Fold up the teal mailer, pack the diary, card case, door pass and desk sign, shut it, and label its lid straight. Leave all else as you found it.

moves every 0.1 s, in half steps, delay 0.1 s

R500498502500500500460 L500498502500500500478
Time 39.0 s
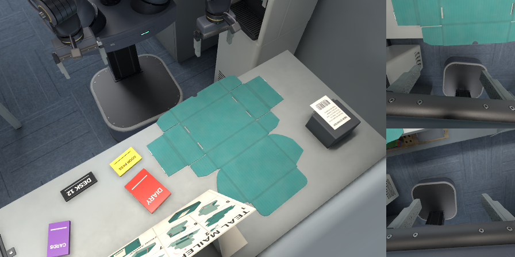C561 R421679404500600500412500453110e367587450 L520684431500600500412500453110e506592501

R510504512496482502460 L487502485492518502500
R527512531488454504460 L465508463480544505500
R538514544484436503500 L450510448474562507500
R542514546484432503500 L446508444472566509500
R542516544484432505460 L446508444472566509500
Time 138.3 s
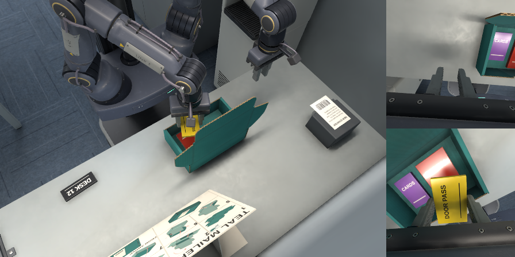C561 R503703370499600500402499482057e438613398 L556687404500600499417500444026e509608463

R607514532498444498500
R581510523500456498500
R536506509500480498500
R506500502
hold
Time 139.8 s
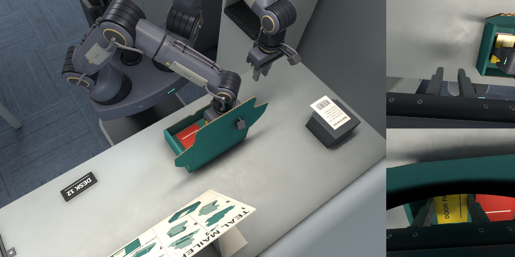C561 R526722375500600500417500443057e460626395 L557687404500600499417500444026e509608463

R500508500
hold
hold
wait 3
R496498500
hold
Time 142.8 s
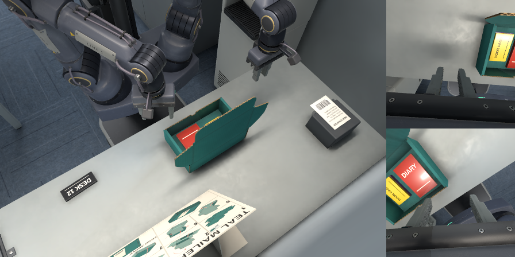C561 R474689366500600500400500500069e409608400 L556687404500600499417500444026e509608463

R388500451500544500500
R386500449500544502500
R388500449500544502500
R386498449498544502500
R388502449498542502500
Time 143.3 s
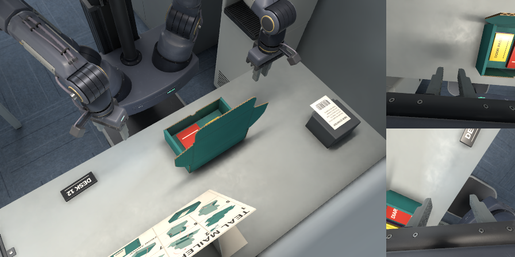C561 R443689352501600501409500541069e386611401 L556687404500600499417500444026e509608463

R394506448500542502500
R404524440500540502500
R429552433500534502500
R449572426500530500500
R463584422498528500500e622484441
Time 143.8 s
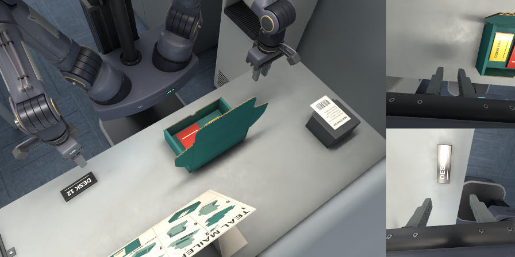C561 R418697335500600501429499571069e383612402 L556687404500600499417500444026e509608463

R474568439496520502500
R487532471
R496506494
hold
hold
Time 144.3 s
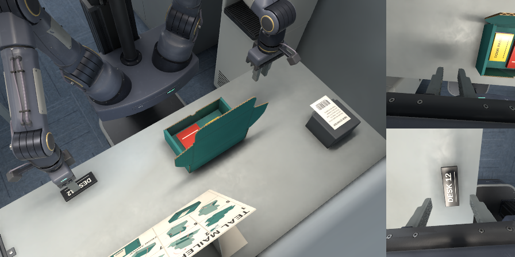C561 R413708325500600500438500579069e402610392 L556687404500600499417500444026e509608463

R502498500500500500500
R502504502500500500485
R502536504
R500570504500502500500
R500576504
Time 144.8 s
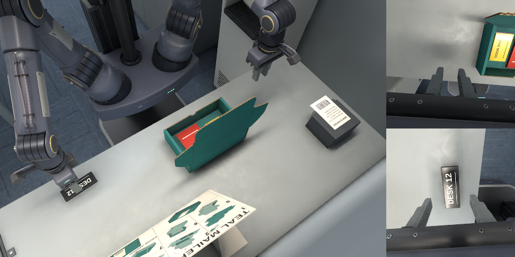C561 R414714325500600500438500579069e404611391 L556687404500600499417500444026e509608463

R500562502
R500544502
R500530502
R500516502
R500506502
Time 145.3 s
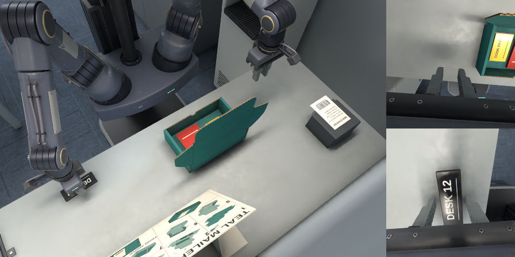C561 R413728326500600500439500579054e412614382 L556687404500600499417500444026e509608463

R500502502
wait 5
R500498502
hold
hold
R500498502500500500460
R500498502500500500460
R500500502500500500460
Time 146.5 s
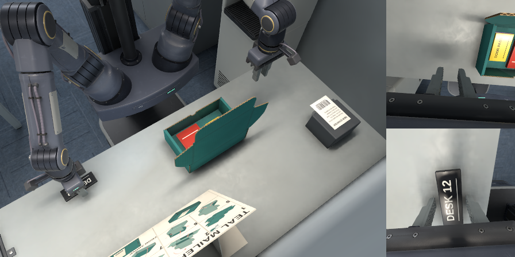C561 R414729326500600500439500579054e412614381 L556687404500600499417500444026e509608463

hold
R500498502500500500460
hold
R514478507500494500500
R537440518500482500500
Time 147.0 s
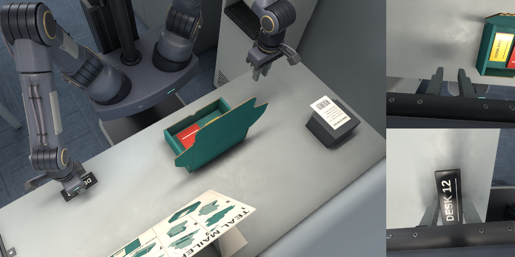C561 R414728326500600501439499579039e412614381 L556687404500600500417500444026e509608463

R567422529498468500500
R591434538500458500500
R604448544500452500500
R608452546500450500500
R606452546502448500500
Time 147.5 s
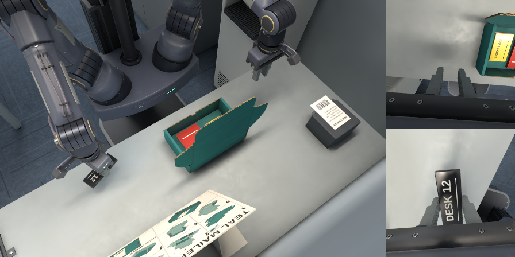C561 R436711335500600499415500552039e407610393 L556687404500600500417500444026e509608463

R608454544502448500500
R610460546500448498500
R614472549500448498500
R614482549500446500500
R616492549500446500500e572506501
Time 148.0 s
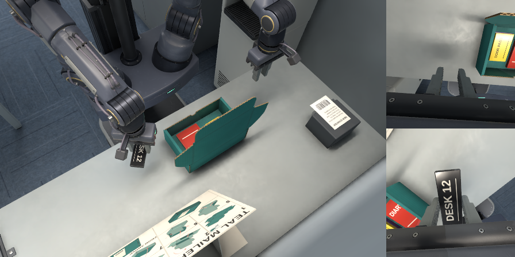C561 R467701347500600500400500504039e413609395 L556687404500600499417500444026e509608463

R614500547500446498500e574510501
R616504549500444498500e578516499
R610514546500448498500
R608528544500450498500
R585530535500460498500
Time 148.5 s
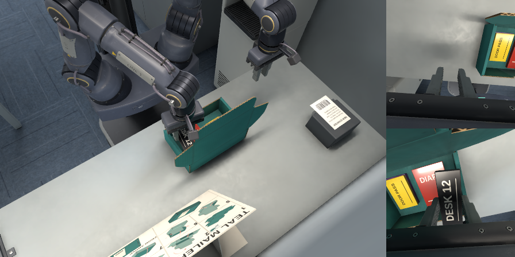C561 R499703360500600500411500454039e434613395 L556687404500600499417500444026e509608463

R535514515500482498500
hold
hold
hold
R498500500
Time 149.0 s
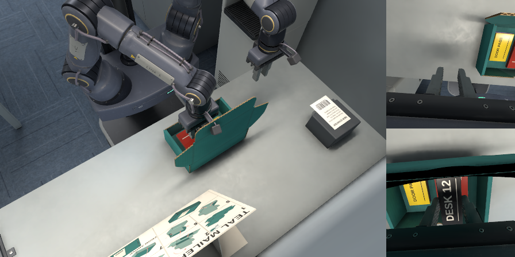C561 R507706363500600500418500443039e442616394 L556687404500600499417500444026e509608463

hold
R496500498
hold
hold
hold
R498512500
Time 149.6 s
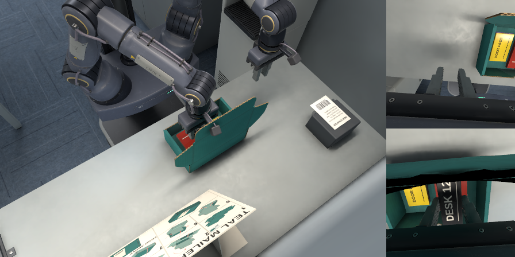C561 R507707363500600500418500443039e442616394 L556687404500600499417500444026e509608463

R498528500
R500548500
R500558500500500500500
R500556500
R502540496
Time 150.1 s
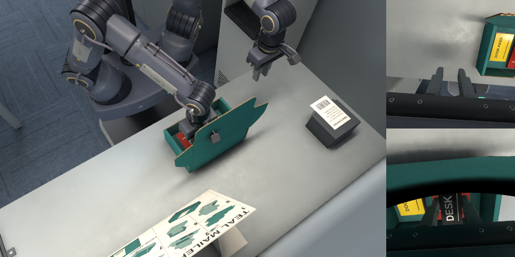C561 R507718362500600500418500443039e446618392 L556687404500600499417500444026e509608463

R500528496
R500520498
R500510500
R500504500
hold
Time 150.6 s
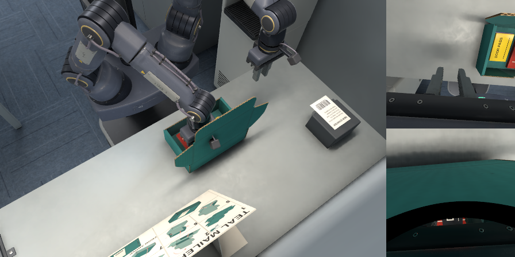C561 R508725362500600500418500443039e450621391 L556687404500600499417500444026e509608463

hold
hold
R498500500500500500512 L498498500500500500508
hold
hold
L498498502
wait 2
